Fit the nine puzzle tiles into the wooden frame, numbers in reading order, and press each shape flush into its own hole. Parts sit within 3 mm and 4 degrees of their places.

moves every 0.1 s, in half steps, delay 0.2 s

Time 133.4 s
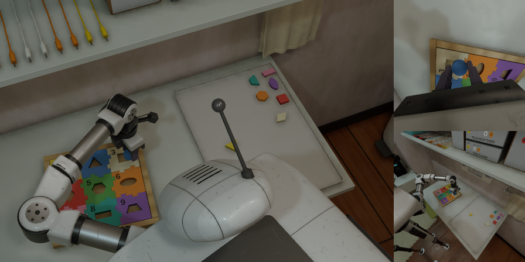C556 R445843458500600500562500421035e406784376

R376506482
R385508483499496502500
R400510485
R417514489501498503500
R441518492502498501500
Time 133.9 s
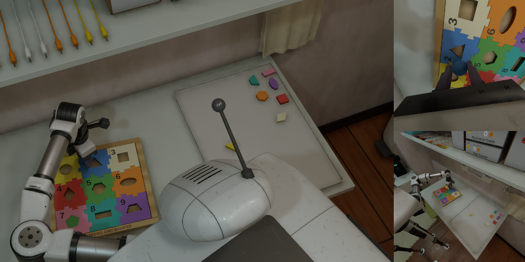C556 R411844453501600500564499423035e405786363

R463518495
R481510497
hold
R500500500
hold
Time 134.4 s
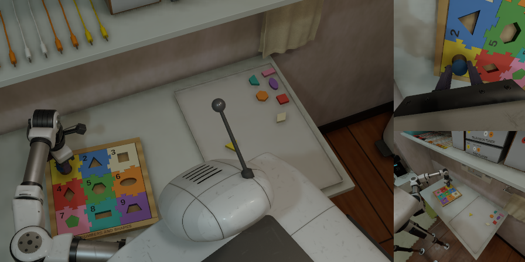C556 R397848451500600500565500424035e404788361

R502502501
R505512503499498502500
R510522507
R508520505
R503512502
R500508500
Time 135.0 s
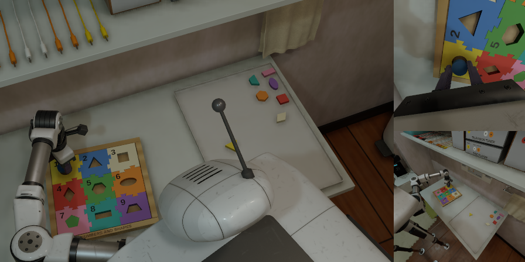C556 R398850451499600500566500425035e404789361

R498506499
R498506499
R500504500
R500504500
hold
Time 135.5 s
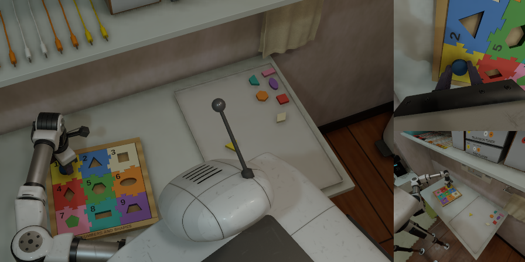C556 R398853451499600500566500425035e404790362

R500502500
hold
hold
hold
R500500500500500500509
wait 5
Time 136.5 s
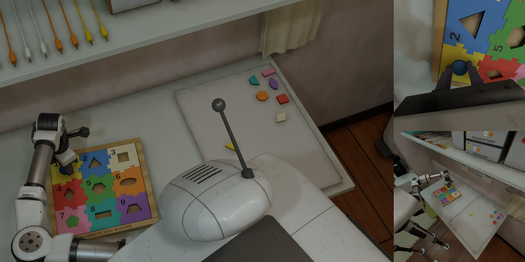C556 R398854452499600500566500425035e404790362

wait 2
R497498498500500500460
R495496497500500500460
R497498498500500500460
R500500500500500500464
R500504500
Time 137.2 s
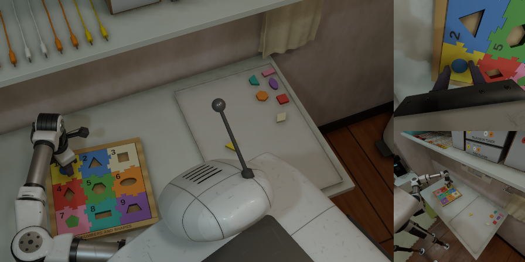C556 R398853451499600500566500425036e404790361

R500508500
hold
R500504500
R500504500
hold
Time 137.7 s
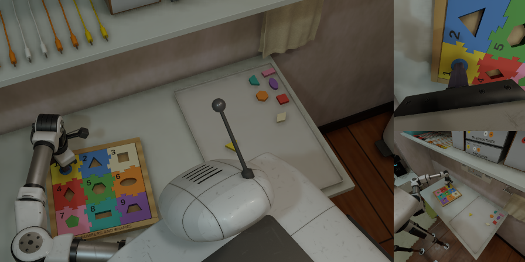C556 R398854451499600500566500425000e404790361

hold
R506488502500500500538
R516472505
R537468512500504500500
R564474520500506500500
R588482526500506500500e501494527
R602486530500506500500e502498537
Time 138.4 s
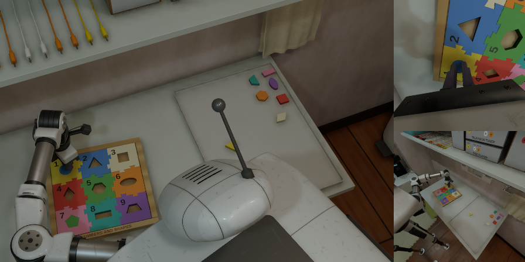C556 R403849453499600500565500424028e405787363

R611490534500508500500
R618492536501508498500
R619494537499508497500
R619496537498508499500
R620498535500508500500
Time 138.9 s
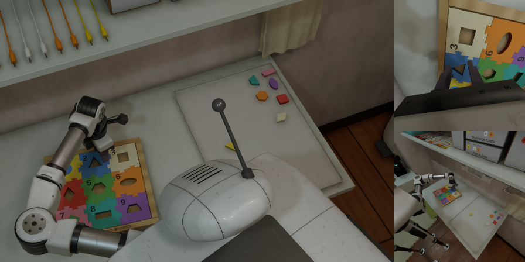C556 R429846460499600500560501420038e406786373

R620500535501510498500
R619498537501510498500
R621498538500508500500
R620500535500508500500
R620500535501508498500e551508590
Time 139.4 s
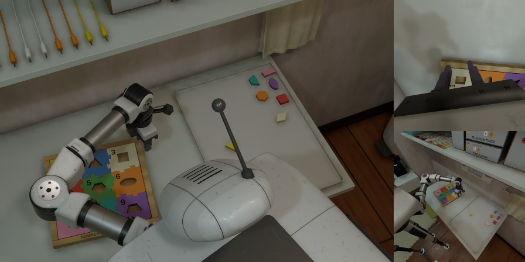C556 R461845470500600500553500415038e411785395

R619500537501508498500
R619500537501508498500
R620502535500510500500
R620500535500510500500
R619500537501508498500
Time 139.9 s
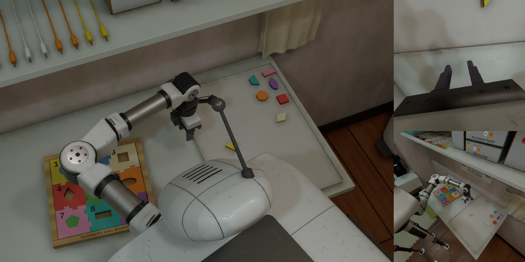C556 R493845479500600500547500412038e426785419

R619500537501508498500
R620502535501508498500
R620504535503508499500
R620504535503508499500
R618504536500508500500
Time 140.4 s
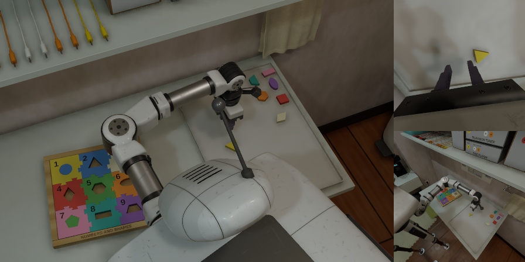C556 R525846489500600499540499408038e451785439

R613506535500508500500
R606510531501508498500
R591512525501508498500
R573512523503506499500
R552514519503504499500
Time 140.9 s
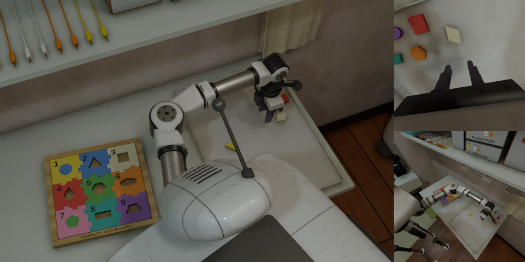C556 R556847498499600499533499406038e480786450

R535516513
R517510506
hold
hold
hold
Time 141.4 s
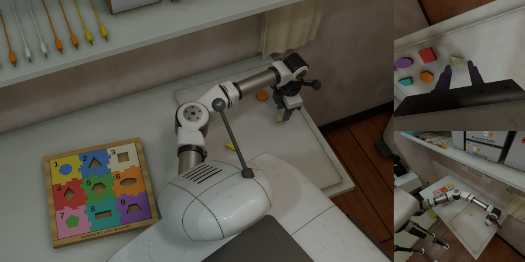C556 R569851502500600500530500405038e495789451

R496514502
R495526504
R496528502
R499522502
R500518500
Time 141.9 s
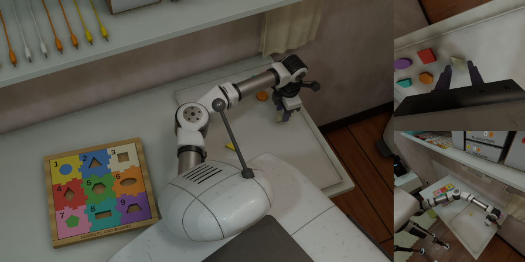C556 R569854502500600500530500405038e494790451

R500512500
R500506500
hold
hold
hold
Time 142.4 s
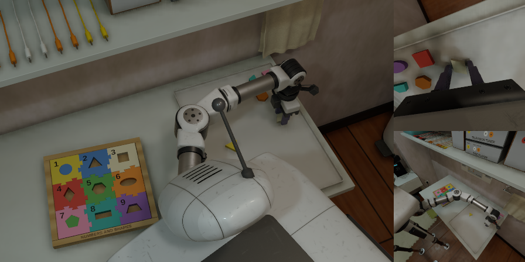C556 R568858502500600500530500405038e494792451

R500500500500502500497
R500500500500502500496
hold
hold
R500500500500500500497
hold
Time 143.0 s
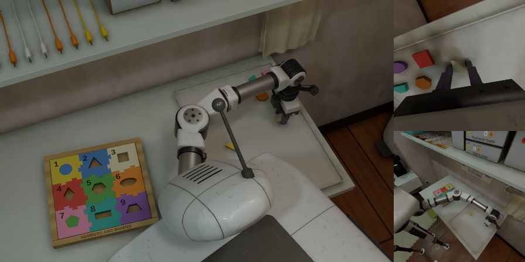C556 R568858502500600500529500404034e494792451

R500500500500500500497
hold
R500500500500500500497
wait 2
R500500500500500500496
R500500500500500500509
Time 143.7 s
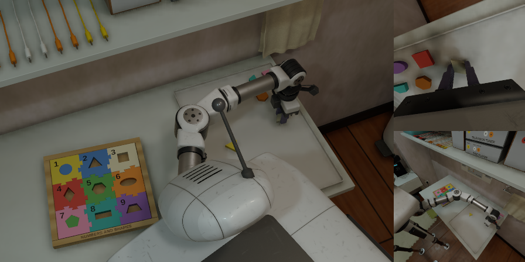C556 R568858502500600500529500404026e494792451

R500500500500500500497
R500500500500500500490
hold
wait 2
R500502500498500499503
hold
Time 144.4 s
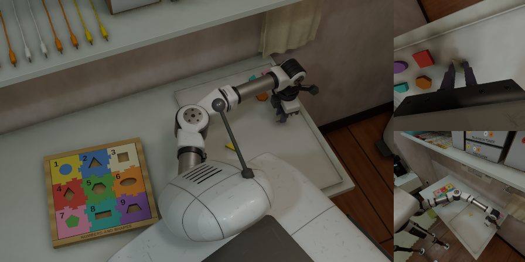C556 R568858502500600500529500404020e494792451

hold
R500500500
hold
hold
hold
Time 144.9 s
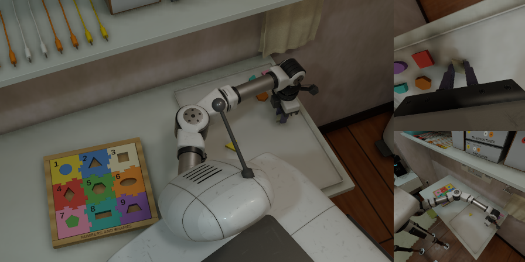C556 R568858502500600500529499404024e495792451

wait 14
R500482500
R495464497
R474454488500496500500
R450454477500492500500
R422462466500486500500
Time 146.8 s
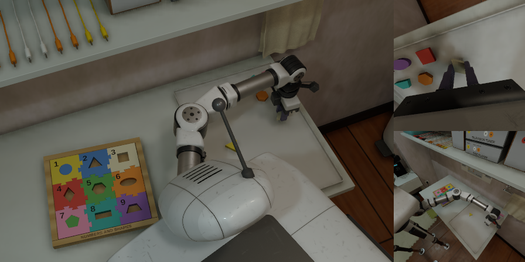C556 R568853502500600500529500404025e494790451

R402474456500484500500
R388482452500482500500
R383488448499480502500
R382492447497480501500
R382494447497480501500
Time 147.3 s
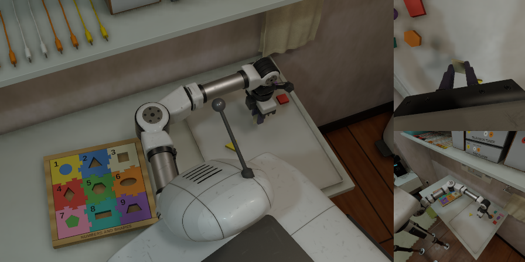C556 R544845491500600501542501409025e469784447

R380496446497480501500
R380498446499480502500
R380498446500480500500
R382500447500482500500e407504411
R382500447497482501500
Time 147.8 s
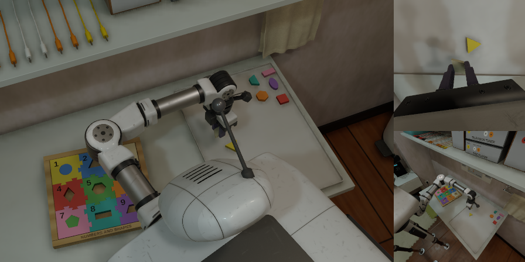C556 R512843477500600501558500419025e439781430

R382502447497480501500
R380500446499480502500
R380500446499480502500
R382500447499480502500
R382502447500480500500
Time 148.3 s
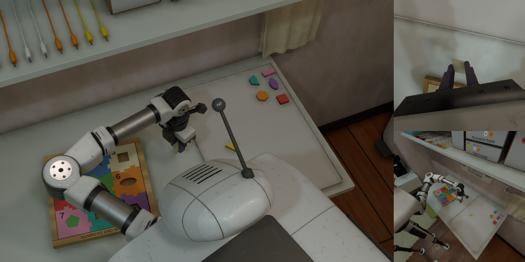C556 R477843461500600500573500432025e413781398

R382502447500482500500
R382502447497482501500e476510389
R384502447497480501500
R383504446500480500500
R382506447500480500500
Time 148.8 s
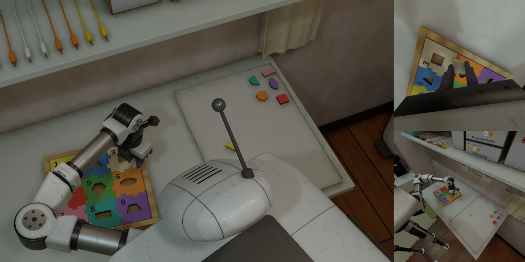C556 R446843447500600500584500446025e405783367

R383506448499480502500
R388508449499482502500
R396508451499484502500
R408510457499486502500
R425512466500488500500
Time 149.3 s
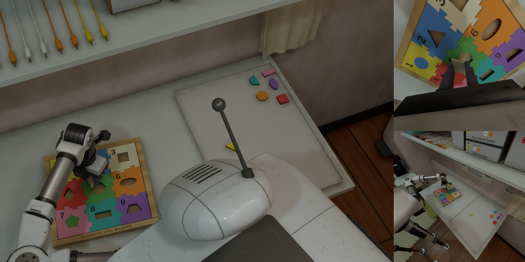C556 R418845435500600500592500460025e406784347

R444514476500490500500
R463514483499492502500
R484510492
R495504497
hold
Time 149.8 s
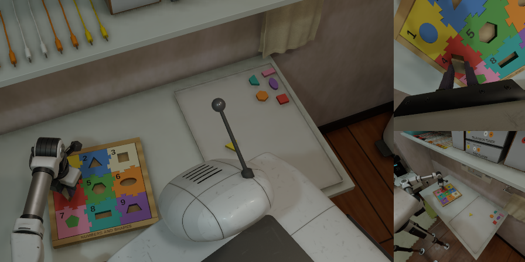C556 R403848428500600500595500469025e407786338

hold
R503508507503496499500
R506516513503490499500
R505518510
R501512503
R500508500
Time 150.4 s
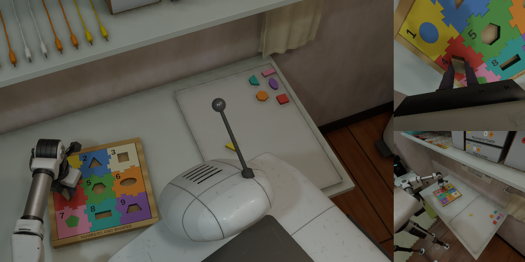C556 R403850429500600501596500472025e407787338

R500506500
R500506500
R500504500
R500504500
R500504500
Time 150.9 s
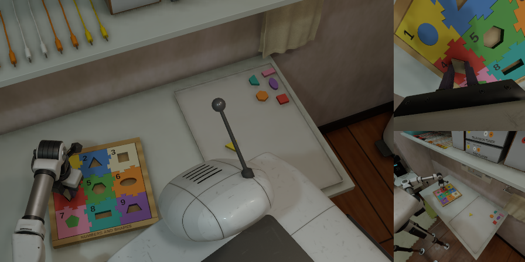C556 R403853429500600501596500473025e407788339

hold
hold
hold
R500500500500500500509
hold
hold
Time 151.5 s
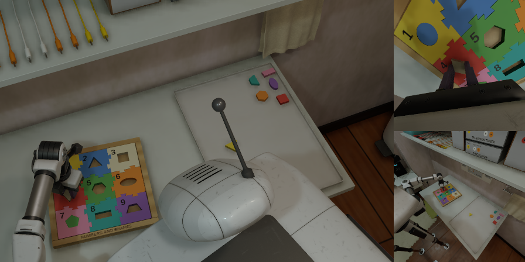C556 R403853429500600501596500473025e407788339

hold
hold
hold
R500500500500500500466
hold
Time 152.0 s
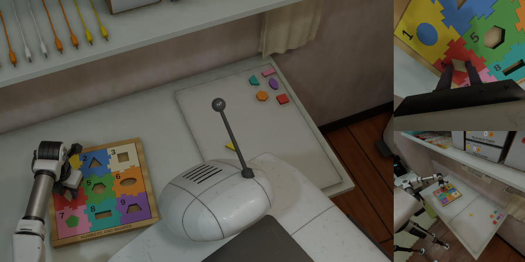C556 R403853429500600501596500473034e407788339

R499498502
R499500502
R500502500
R500506500
hold
R500504500
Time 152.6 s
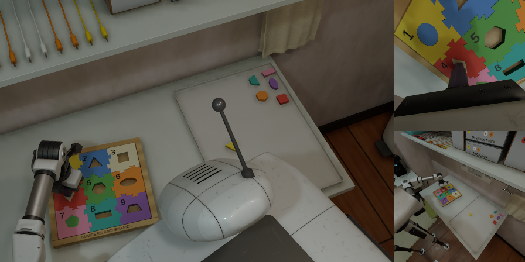C556 R403853430500600501596500473000e407788339

hold
hold
hold
R508486503498500499540e499500502
R517470506498498499540
R541468514500498500540
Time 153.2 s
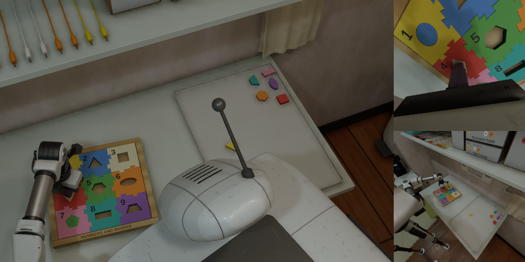C556 R404853430500600501596500473000e407789339

R566476524500496500540
R590482534500494500500
R605486540500494500500
R615490543500494500500
R619494544500492500500
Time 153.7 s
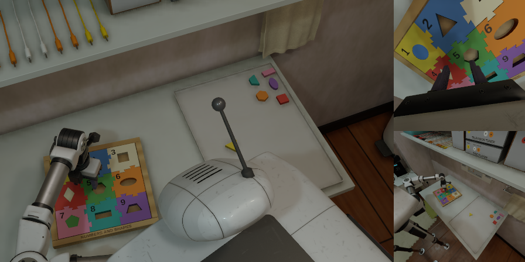C556 R420847436500600500597500476048e406785345

R621496545500492500500
R621498545501492498500e504496598
R623500546501492498500e507502603
R623500546501492498500
R621498545501494498500
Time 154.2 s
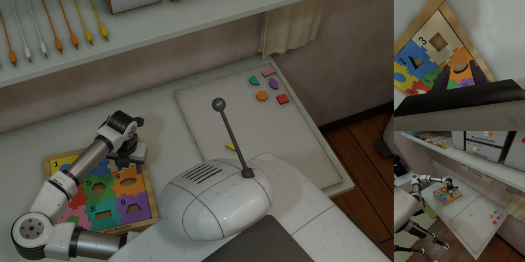C556 R455846448500600500599500484048e406782373

R621500545501494498500
R621502545500492500500
R621502545500492500500
R621500545501492498500
R621502545501492498500e572506606
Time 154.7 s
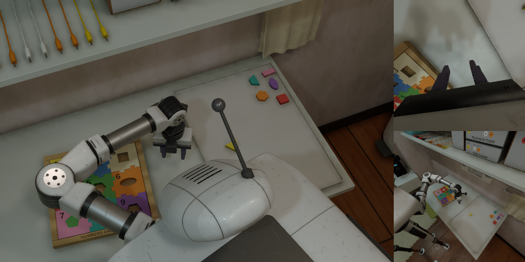C556 R484846459500600500600500490048e414781398

R618506543501494498500e577508598
R610510540501494498500e578510586
R593510534503494499500
R577512528
R555516521501498498500
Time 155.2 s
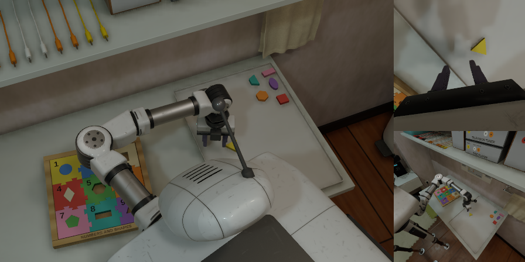C556 R515847470500600500600500497048e433781426

R536518514
R517512506500498500500
hold
hold
hold
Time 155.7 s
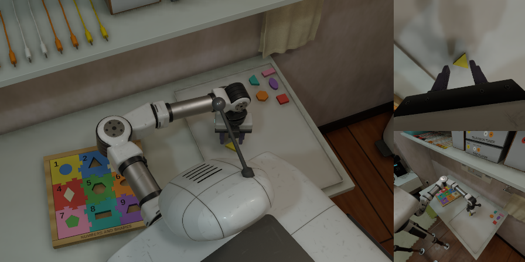C556 R526851474500600500600500499048e445783435

R500510500
R501520498501500498500
R501526498
R498524499
R500518500
R500510500
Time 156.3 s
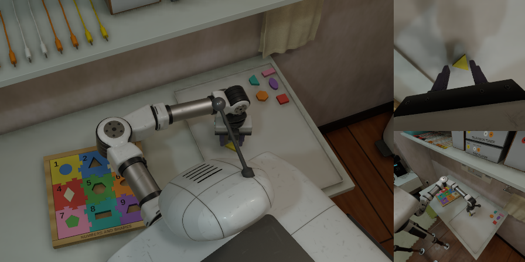C556 R526854474500600501600500499048e444785435

R500506500
hold
R500500500
hold
R500500500500500500497
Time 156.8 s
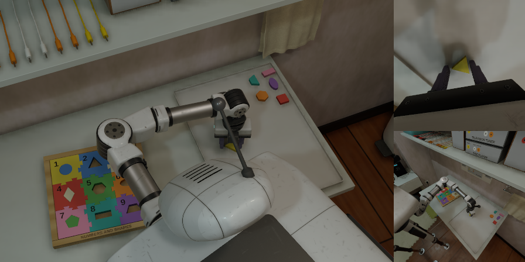C556 R526857474501600501600499499048e444786435

hold
hold
hold
R500500500500500500497
hold
R500500500500500500497
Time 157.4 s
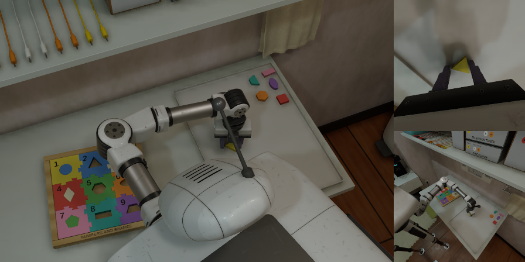C556 R526857474501600501600499499042e444786435

hold
R500500500500500500497
hold
hold
hold
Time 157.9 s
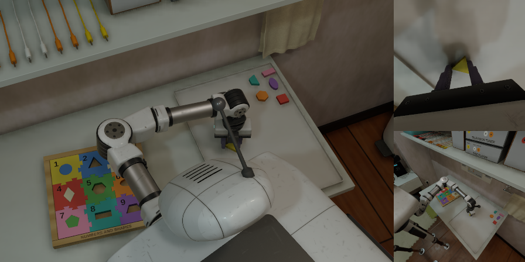C556 R526857474501600501600499499036e444786435

R500482500
R496462500
R479450496500496500500
R456450491500490500500
R423460486500484500500
R400472481500480500500
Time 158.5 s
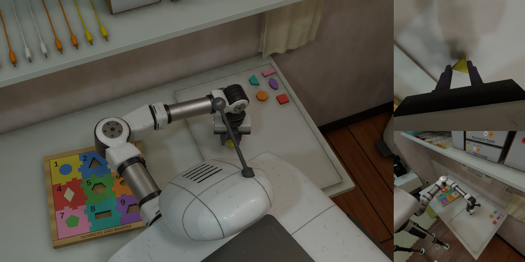C556 R524850474501600501600499500036e443783434

R385480478498476499500
R379488477497474501500
R377494477499474502500
R377498477500474500500
R377498477500474500500e445506405
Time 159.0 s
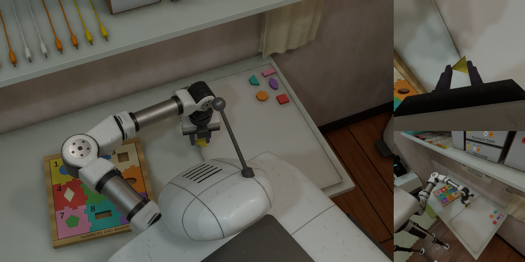C556 R494843468501600501598499522036e421778410

R378500476499474502500
R377502477499474502500
R377502477497474501500
R377504477498474499500
R378506476500474500500
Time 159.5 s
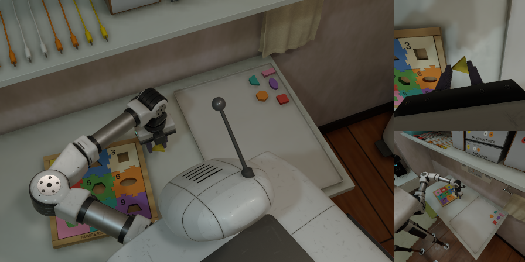C556 R465843463500600501591499542036e410779390

R384508477500476500500
R392508480499476502500
R407512482499480502500
R422514485499484502500
R444516490502488501500
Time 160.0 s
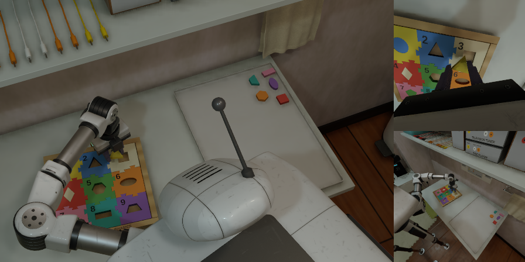C556 R431845456501600500577499564036e406780369

R464518493502492501500e497518486
R483512496
hold
hold
R500500500
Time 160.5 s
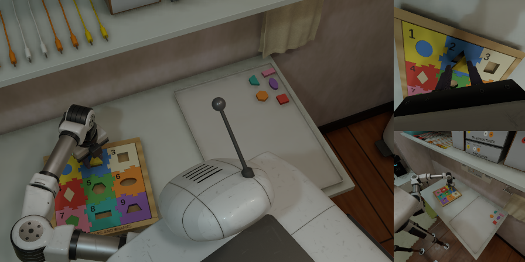C556 R420848454501600501572499570036e405783365

R499502502
R495510504
R493518507503500499500
R494518506
R496512502
R499506502
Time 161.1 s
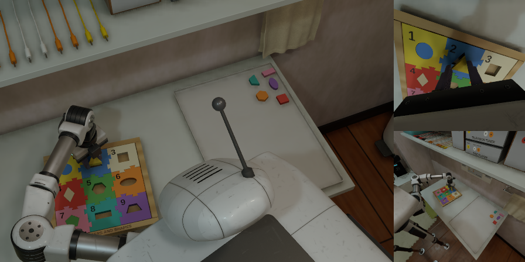C556 R419850455501600501572499570036e405784365

R500506500
R500506500
R500506500
R500504500
R500504500
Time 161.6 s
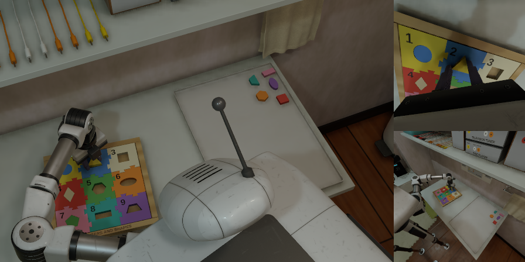C556 R418853455501600502572498570036e405786365

hold
hold
hold
R500500500500500500508
hold
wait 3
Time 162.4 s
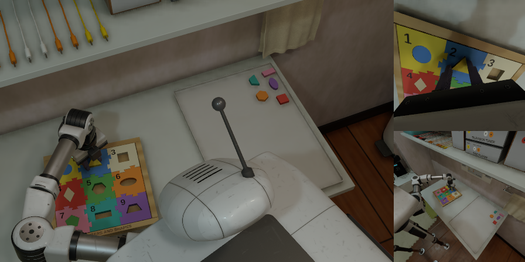C556 R418853455501600502572498570036e405786366

hold
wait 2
R505500503497500501460
R507500507496500502460
R506500506497500501460
hold
